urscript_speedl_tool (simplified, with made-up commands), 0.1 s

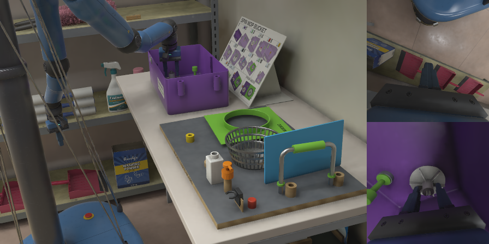R -90 634 1868, 0 98 20, -100 0 -1, 40. L -652 954 1857, 0 100 0, -87 0 -50, 0. Base. Camera 1487, -2 43 90, 100 6 0

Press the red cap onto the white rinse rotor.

right: speedl(in_tool([-0.014, 0.002, -0.091, 0.00, 0.00, 0.00]), a=5)
right: rq_move(146)
left: speedl(in_tool([0.000, 0.000, 0.000, 0.00, 0.00, 0.00]), a=5)
left: rq_move(255)
set_base([0.000, 0.000, 0.00])
